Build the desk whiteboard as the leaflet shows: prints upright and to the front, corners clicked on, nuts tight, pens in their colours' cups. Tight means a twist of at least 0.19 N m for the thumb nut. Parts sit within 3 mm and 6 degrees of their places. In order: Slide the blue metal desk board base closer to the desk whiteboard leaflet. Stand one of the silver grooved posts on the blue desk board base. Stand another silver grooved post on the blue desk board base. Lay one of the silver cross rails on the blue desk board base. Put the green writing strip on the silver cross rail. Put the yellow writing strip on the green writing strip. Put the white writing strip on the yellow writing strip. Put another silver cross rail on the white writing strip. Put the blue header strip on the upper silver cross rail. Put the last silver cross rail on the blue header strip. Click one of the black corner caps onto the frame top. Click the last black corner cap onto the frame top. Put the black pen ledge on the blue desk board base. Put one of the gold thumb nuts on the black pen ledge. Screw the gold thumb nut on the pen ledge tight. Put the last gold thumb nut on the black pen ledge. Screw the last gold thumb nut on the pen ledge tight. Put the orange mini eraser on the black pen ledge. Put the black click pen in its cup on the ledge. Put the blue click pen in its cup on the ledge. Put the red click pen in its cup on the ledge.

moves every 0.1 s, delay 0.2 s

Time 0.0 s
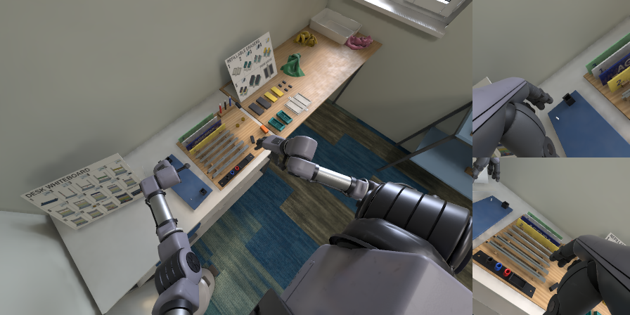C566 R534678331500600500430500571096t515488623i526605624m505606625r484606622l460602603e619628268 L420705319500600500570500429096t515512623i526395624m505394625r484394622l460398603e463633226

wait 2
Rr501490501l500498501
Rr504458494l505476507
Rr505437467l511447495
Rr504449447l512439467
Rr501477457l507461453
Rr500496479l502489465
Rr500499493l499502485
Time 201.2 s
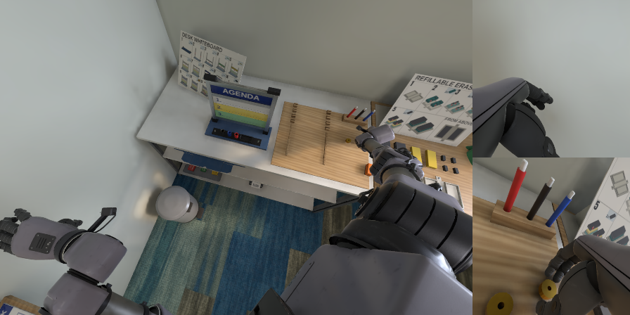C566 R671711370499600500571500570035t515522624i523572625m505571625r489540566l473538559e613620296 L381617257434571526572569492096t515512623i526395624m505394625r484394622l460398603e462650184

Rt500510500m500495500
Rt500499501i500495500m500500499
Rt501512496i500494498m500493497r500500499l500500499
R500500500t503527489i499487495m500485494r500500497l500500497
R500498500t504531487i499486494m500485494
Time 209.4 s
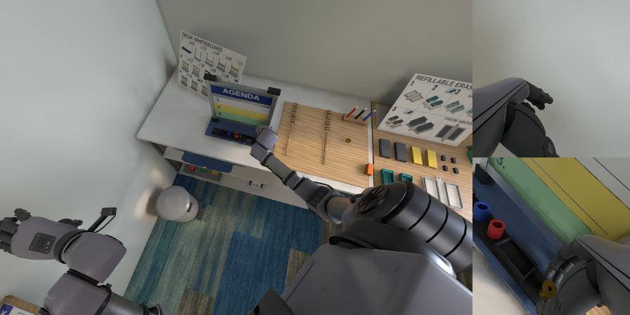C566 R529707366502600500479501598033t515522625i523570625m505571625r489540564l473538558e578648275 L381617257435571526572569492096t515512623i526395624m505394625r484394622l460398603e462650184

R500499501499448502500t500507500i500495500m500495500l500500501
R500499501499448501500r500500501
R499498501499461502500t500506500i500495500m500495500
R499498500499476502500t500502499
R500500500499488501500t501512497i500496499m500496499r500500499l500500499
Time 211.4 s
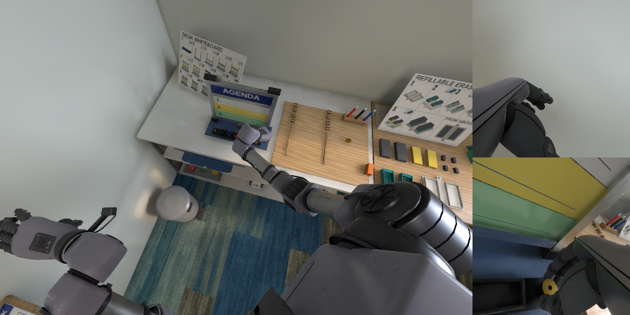C566 R529707366499600500584501554018t514530624i522563625m505563624r488542556l472539552e552648280 L381617257434571526571569492096t515512623i526395624m505394625r484394622l460398603e462650184

R502498500499522499500t503515496i499494498m500495498
R502499501499511499500t501505499i500497499m500498499
R502499501500501499500t499500500i500499500m500501500
R501499501500477500500t499500500i500501500
R500500500500453500500t500500499m500501500
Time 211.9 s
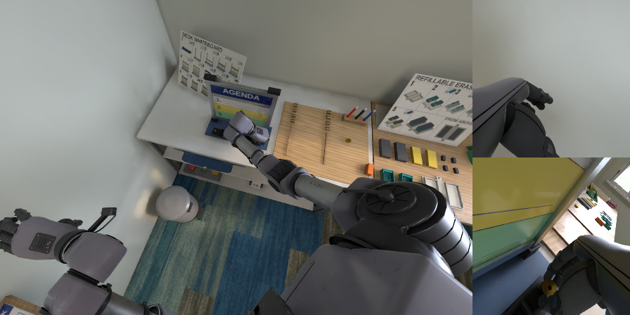C566 R529707366500600500600500505020t514529624i522564625m505563624r488543556l472540551e539640293 L381617257434571526571569492096t515512623i526395624m505394625r484394622l460398603e462650184

R501501499500441500500i500502500m500501500
R501501499500440500500t500499499i500503500m500503500
R500499500501440500500t500494500i501506500m500505500r500499503l500499503
R500499500501438501500r500499505l500499504
R500500499500438501500i500503501m500503501r500499505l500499504
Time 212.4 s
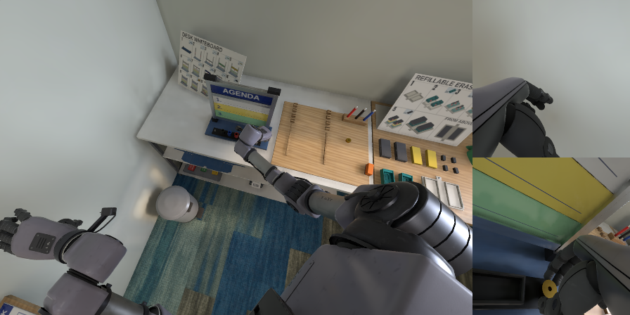C566 R529706367501600499551500586027t514525624i522567625m505567624r488543556l472540551e560650276 L381617257434571526572569492096t515512623i526395624m505394625r484394622l460398603e462650184

R500500500500438501500t501499501r500499506l500499505
R499499500500440501500r500499505
R500499500500443502500t501502500i500499500m500499500r500499505l500499504
R500499500500446502500t500505500i500496500m500495500
R500499501500447502500t500506500i499494500m500495500
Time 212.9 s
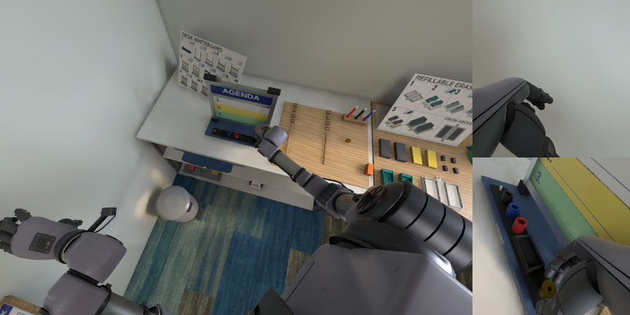C566 R529707366502600500447501585033t515522625i523570626m505570625r489541565l473538558e585645278 L381617257434571526572569492096t515512623i526395624m505394625r484394622l460398603e462650184

R499499501499456501500t500505500m500495500
R499498501499472501500t500505500i500495500m500495500
R499499499499485501500t500505499i500497499m500498499r500500499
R500499500499494501500t501519494i499492497m500493497r500500497l500500498
R500500501499507501500t503529489i499487495m500489494
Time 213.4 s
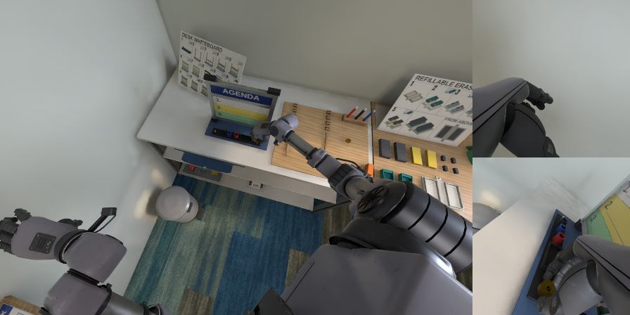C566 R529706366501600501407500536022t515527625i522564626m505563625r489540566l473538560e590638290 L381617257434571526572569492096t515512623i526395624m505394625r484394622l460398603e462650184

R499500501500528501500t502526490r500500497l500500497
R499500501500545500500t502525491i499486496m500489496r500500497
R499499501500551500500t502524491i499487496m500490496r500500497l500500498
R499499502501553500500t503522492i499488496r500500497l500500498
R500500502501556500500t503520493i499490497m500492497r500500497l500500498
